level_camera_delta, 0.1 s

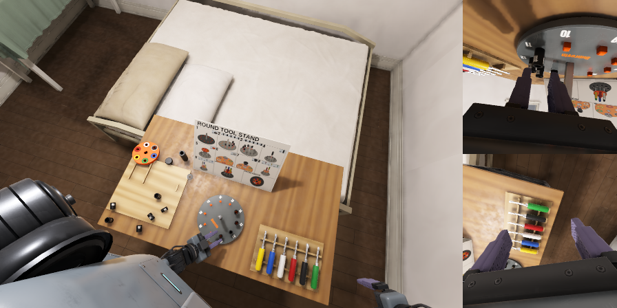R 402 692 -192, 0 100 0, 12 0 -99, 94. L -65 939 -25, 66 65 38, -50 0 87, 29. Base. Camera 1011, 0 93 36, 100 0 0

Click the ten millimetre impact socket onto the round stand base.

R499500501 L477494514499532502500
